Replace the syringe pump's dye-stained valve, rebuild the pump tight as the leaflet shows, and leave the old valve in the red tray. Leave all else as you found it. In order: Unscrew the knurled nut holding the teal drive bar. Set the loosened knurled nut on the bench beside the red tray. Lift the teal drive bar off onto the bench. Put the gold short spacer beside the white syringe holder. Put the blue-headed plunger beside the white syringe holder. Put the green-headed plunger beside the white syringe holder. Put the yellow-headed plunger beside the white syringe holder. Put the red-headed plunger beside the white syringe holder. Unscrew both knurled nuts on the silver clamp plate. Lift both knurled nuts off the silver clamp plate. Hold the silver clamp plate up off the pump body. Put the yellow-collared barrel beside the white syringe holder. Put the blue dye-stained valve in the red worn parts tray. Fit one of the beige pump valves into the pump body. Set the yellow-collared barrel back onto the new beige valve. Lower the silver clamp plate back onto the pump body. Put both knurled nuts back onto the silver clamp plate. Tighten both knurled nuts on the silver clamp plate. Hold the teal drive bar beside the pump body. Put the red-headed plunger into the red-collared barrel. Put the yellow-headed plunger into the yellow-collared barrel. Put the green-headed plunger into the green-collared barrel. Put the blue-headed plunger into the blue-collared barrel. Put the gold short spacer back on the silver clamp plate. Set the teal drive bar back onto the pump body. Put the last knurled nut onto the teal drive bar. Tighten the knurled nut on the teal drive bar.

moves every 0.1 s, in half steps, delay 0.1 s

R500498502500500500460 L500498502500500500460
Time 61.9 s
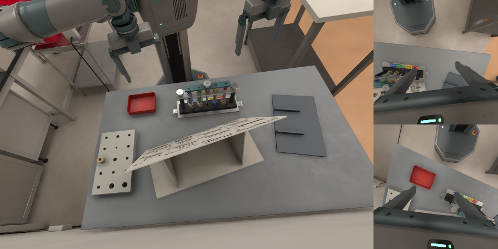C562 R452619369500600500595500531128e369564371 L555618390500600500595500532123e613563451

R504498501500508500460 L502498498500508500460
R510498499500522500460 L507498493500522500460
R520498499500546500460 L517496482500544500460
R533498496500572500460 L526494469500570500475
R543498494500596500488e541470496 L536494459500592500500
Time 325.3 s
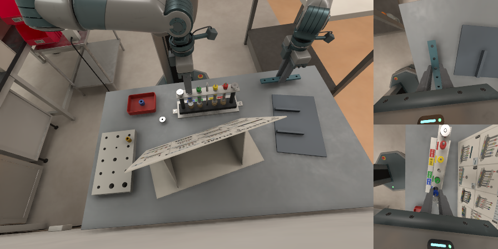C562 R491631355500600500507500400016e407552366 L592659385500600501507501400023e625590463

hold
hold
R498500502
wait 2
R498500502500500500518
hold
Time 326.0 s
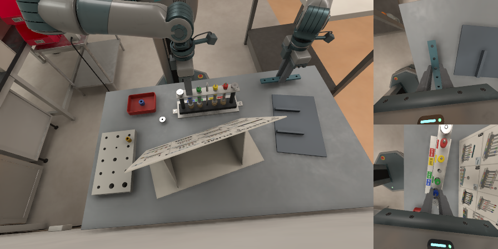C562 R491632355500600500507500400025e407553366 L592659385500600501507501400023e625590463

hold
hold
R498488502
R498470502
R494448499
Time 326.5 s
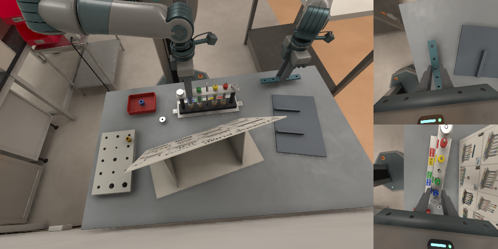C562 R491632355500600500507500400034e407552366 L592659385500600501507501400023e625590463

R488428496
R472430486
R445456472
R419490457e433510503
R397518443e415526498
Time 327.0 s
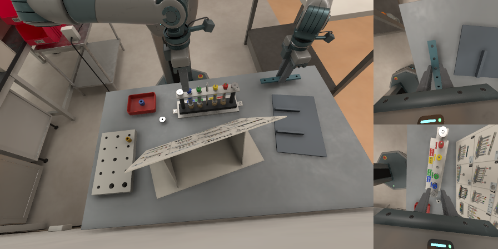C562 R486620352500600500507500400034e401549368 L592659385500600500507501400023e625590463

R386534436e407534499
R380542433e405542499
R378544433e409546502
R376544432e410546506
R376544432e416546509
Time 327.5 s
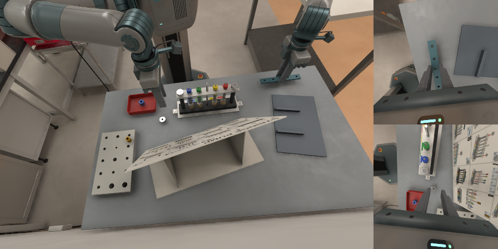C562 R460629337500600500507500400034e381557369 L592659385500600501507501400023e625590463

R376544432e422546511
R378544433e428546512
R378544433e434544513
R385550438e444544510
R402558446e454546508
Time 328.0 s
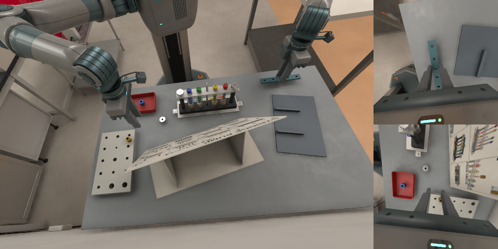C562 R438637325500600500507500400034e365566372 L592659385500600501507501400023e625590463

R429562462e471540502
R457558478
R479544491
R492528497
hold
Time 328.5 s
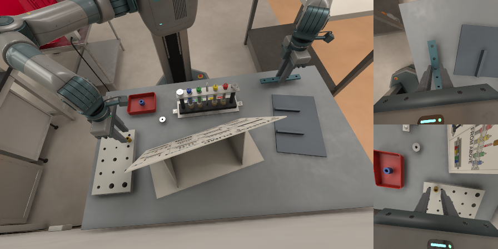C562 R426649318500600500507500400034e361572372 L592659385500600501507501400023e625590463

R500504502
hold
hold
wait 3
R502498502
hold
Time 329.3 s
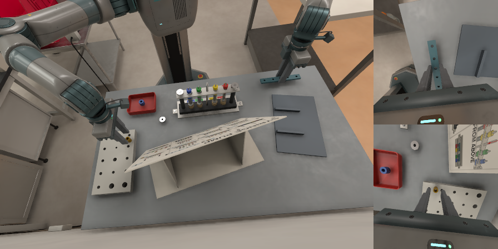C562 R426650318500600500507500400034e361573372 L592659385500600501507501400023e625590463

hold
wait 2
R500502502
R502508502
R502522502
R500534502
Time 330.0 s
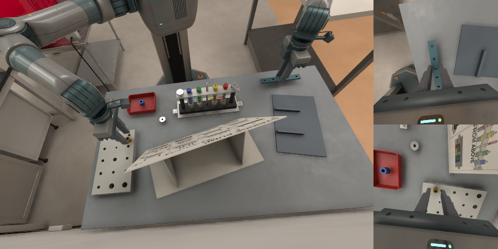C562 R427652318500600500507500400034e361573372 L592659385500600501507501400023e625590463

R500532502
hold
R499508504
hold
hold
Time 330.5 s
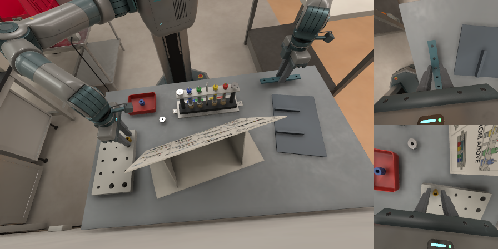C562 R427656318500600500507500400034e361575371 L592659385500600501507501400023e625590463

hold
R500498502500500500466
hold
hold
hold
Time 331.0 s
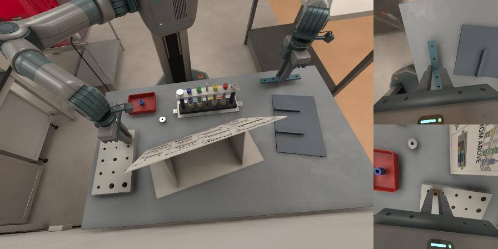C562 R427656318500600500507500400016e361575371 L592659385500600501507501400023e625590463

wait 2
R498494502
R500486502
R505464505
R517444510
R543430522e529462496
R572428536e544456492
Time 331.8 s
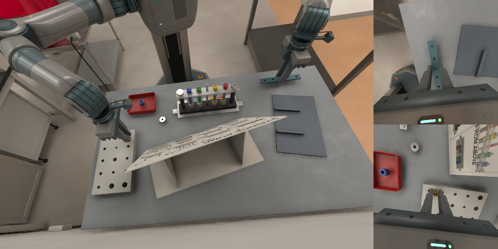C562 R429649319500600500506500400016e362572371 L592659385500600501507501400023e625590463

R596434548e558454486
R610440554e569456483
R615444556
R615444558
R615444558
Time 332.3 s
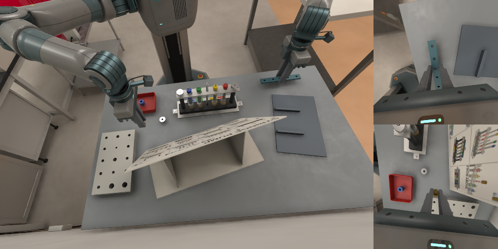C562 R453635331499600500507500400016e376562368 L592659385500600501507501400023e625590463

R615446558
R617446559e594460491
R617446559e598458495
R617446559e599458500
R615446556e603462502
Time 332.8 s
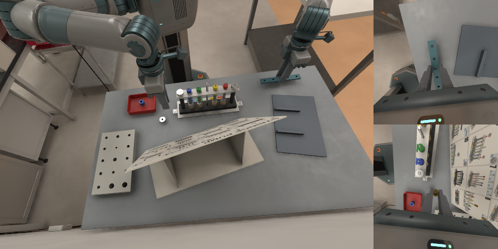C562 R478624342499600500507500400016e395554367 L592659385500600501507501400023e625590463

R615446556e604466506
R613446558e606468511
R611448556e605470515
R605454555
R590476547
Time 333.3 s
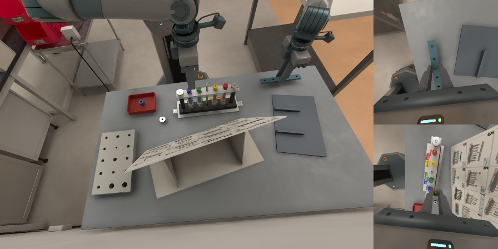C562 R499615352499600500507500400016e416546369 L592659385500600501507501400023e625590463

R570502536
R541522522
R521530511
R505526505
R500516502
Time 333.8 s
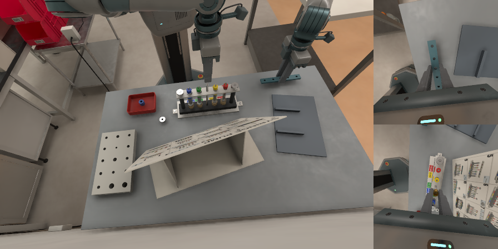C562 R509619357499600500507500400016e425547370 L592659385500600501507501400023e625590463

R498508502
hold
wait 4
R496498501
R494498501
hold
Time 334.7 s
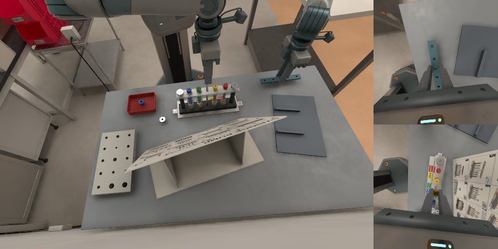C562 R509620356499600500507500400016e425548369 L592659385500600501507501400023e625590463

hold
hold
hold
R498508502
R498520502
R498530502
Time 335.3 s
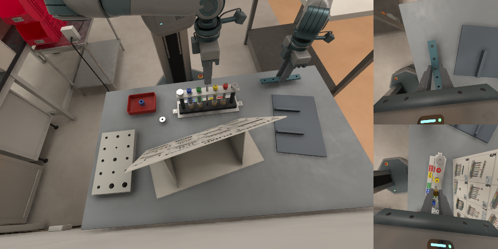C562 R509622357499600500507500400016e425548369 L592659385500600501507501400023e625590463

R498530502
R498522502
R498514502
hold
hold
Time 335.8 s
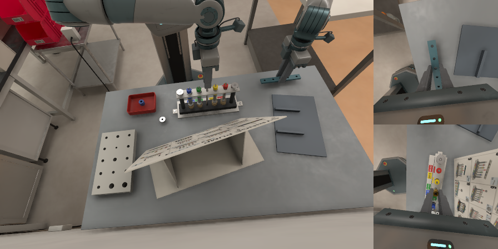C562 R509626356499600500507500400016e425551368 L592659385500600501507501400023e625590463

hold
hold
R498510502
R498522502
R496530501
R496532501e503514494
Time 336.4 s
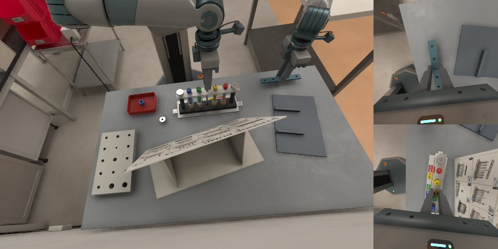C562 R509629357499600500507500400016e425552367 L592659385500600501507501400023e625590463

R498524502
R498514502
hold
hold
hold
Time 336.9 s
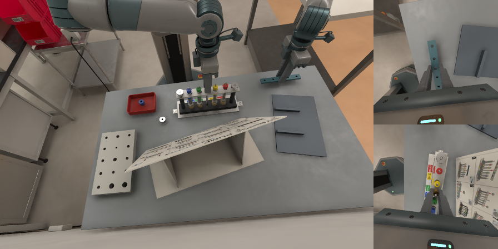C562 R509632357499600500507500400016e425553367 L592659385500600501507501400023e625590463

R498500502500500498520 L484486498
L469474492
L444456482
R496496501 L423440475
R496482501 L405426469
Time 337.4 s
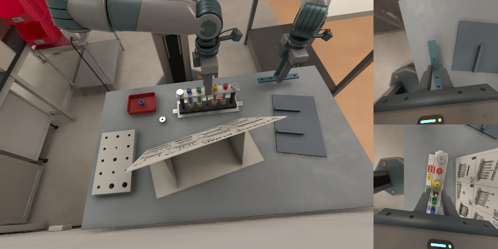C562 R509632357500600500507500400036e424553366 L583652382500600500507500400023e623588458

R496462501 L397418468e458452427
R496434501 L394414465
R492416501498500500508 L392414467
R478420497 L390414465
R455442490 L390416465
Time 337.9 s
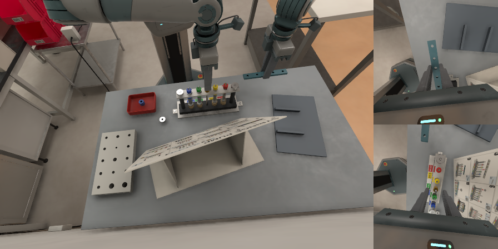C562 R507619356500600500507500400044e423548369 L562635374500600501507501400023e613578443

R424478481e438492497 L388420464
R401506474e414504492 L384424464
R383526470 L380430461
R375538469 L376438461e411454425
R375548469 L374448460e405460426
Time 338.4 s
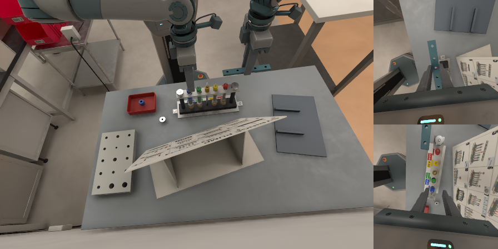C562 R486622350501600499507499400044e405548368 L538621366500600501507501400023e598568428

R381558471 L373456458e401464430
R394574475 L375464458e396472431
R406590477 L378470461e398478437
R418604481 L395492467
R428610482 L421514475
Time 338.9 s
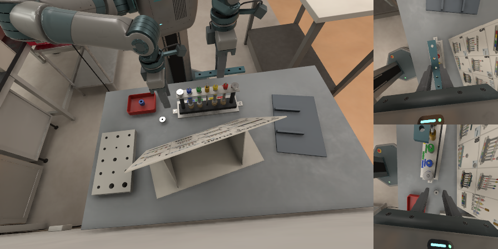C562 R465639345501600500507500400044e385558367 L513615358500600501507501400023e577561415

R443606488 L452530485
R461596493 L477534495
R476576497500500502500e491538491 L492528501
R490554501 L500516502
R496532501 L502508502
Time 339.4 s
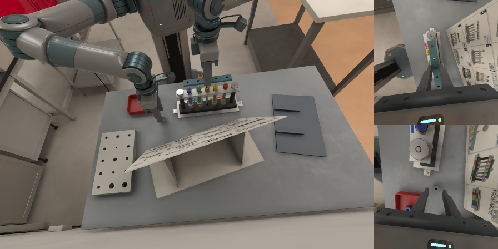C562 R458656343500600500507500400044e379568365 L508621356500600501507501400023e573564411

R500518502
hold
hold
hold
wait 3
R504496503 L501496504
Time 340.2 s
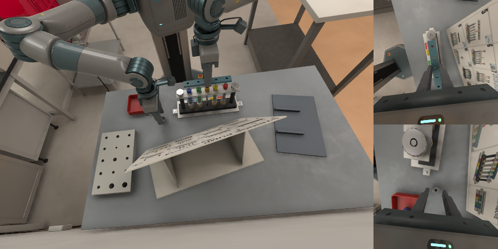C562 R458658343500600500507500400044e379570365 L509622356500600501507501400023e573565411

R506496503
hold
hold
hold
L502512502
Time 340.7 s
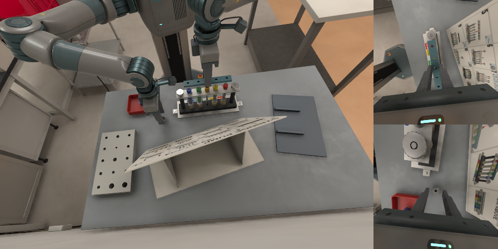C562 R459658343500600500507500400044e379569365 L509621356500600501507501400023e573565411

L502524502
L501536504
L501536504
L501526504
L502516502
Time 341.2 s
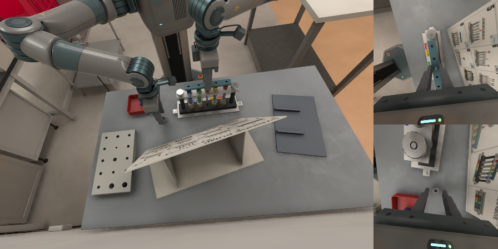C562 R459658343500600500507500400044e379569365 L509628357500600501507501400023e574568410

hold
hold
hold
R502502502 L502498502498500500519
R504510503 Le498496500
R504520503
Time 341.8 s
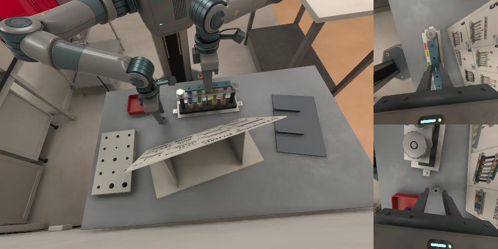C562 R459659343500600500507500400044e379570365 L509629356500600500507500400042e574569410

R502526502 L499496504
R500524502 L499482504
R500516502 L502464502
L508440503
R502500502500500500460 L519428507
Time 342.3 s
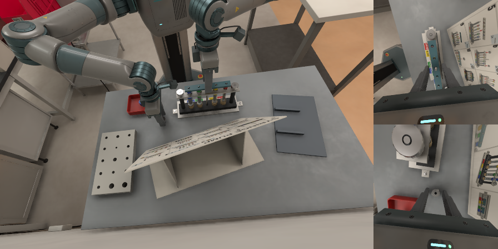C562 R459663343500600500507500400044e380572364 L509625356500600500507500400042e574566411

R502498502500500500460 L545444510
R502498502500500500461 L575472512e546492531
L603502516e569510540
L623520519e582522548
L632530520e588532553
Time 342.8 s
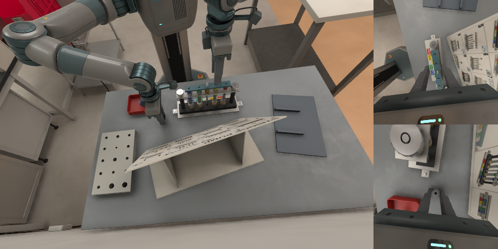C562 R459663343500600500507500400026e380572364 L522618358500600500507500400042e584564418

L636534521e585536556
L636536521e583536560
L636536523e576536561
L636536521e570534560
L636536523e564534559
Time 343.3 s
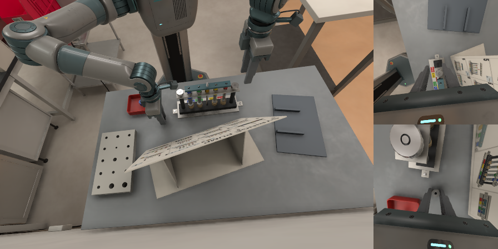C562 R459663343500600500507500400026e380572364 L550625362500600500507500400042e602571431

L636536521e559534559
L634534521e553532558
L627532520
L617530518
L591524517
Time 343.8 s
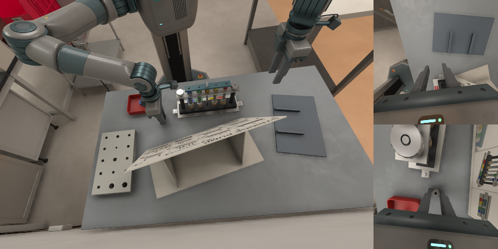C562 R459663343500600500507500400026e380572364 L577633365499600500507500400042e613578444

L565516511
L537508507
L520502505
L508500503
hold
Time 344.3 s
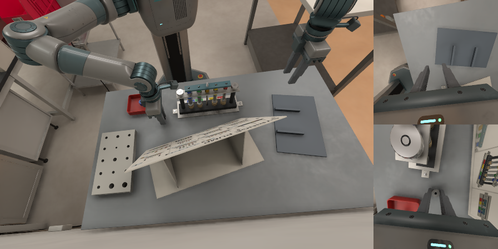C562 R459663343500600500507500400026e380572364 L589636367500600500507500400042e616580447

hold
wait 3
R496498501 L496498501
hold
hold
hold
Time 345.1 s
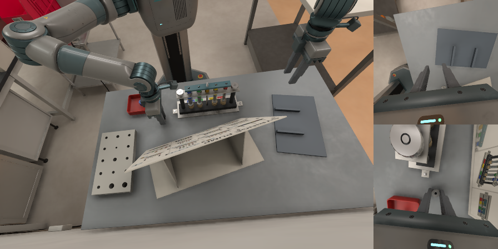C562 R459663343500600500507500400026e380572364 L588636367500600500507500400042e616580447

hold
R500494502 L498498502
R500486502
R504460503500494500500
R509434505500486500500
R523404509500464500500
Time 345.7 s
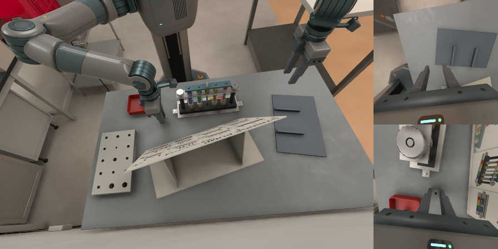C562 R460657343500600500511500401026e380570365 L588636367500600500507500400042e616580447

R541386514500442500500e531450506
R554376518500422500500e546446504
R562376519500412500500e556448504
R570380522500402500500e563458501
R576390523500392500500e571466498
